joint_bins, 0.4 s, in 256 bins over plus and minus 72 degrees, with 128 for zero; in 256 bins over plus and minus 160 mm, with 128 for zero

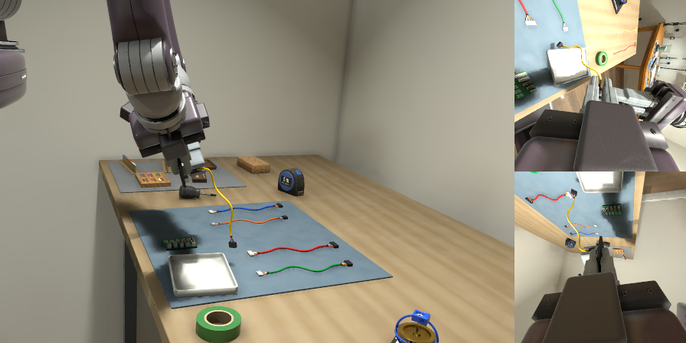R joints 8 22 49 98 90 44 -12, 416 -84 192, 23 67 -71, -95 -1 -32, 9. L joints -13 32 47 88 108 45 -95, 445 -53 180, 22 -74 -64, -17 -67 72, 11. Torso joints 825. Camera 377 -860 387, 20 95 -25, 98 -19 7

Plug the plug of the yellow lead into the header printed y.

128 128 128 128 128 128 128 0 128 129 127 128 126 129 131 1 128
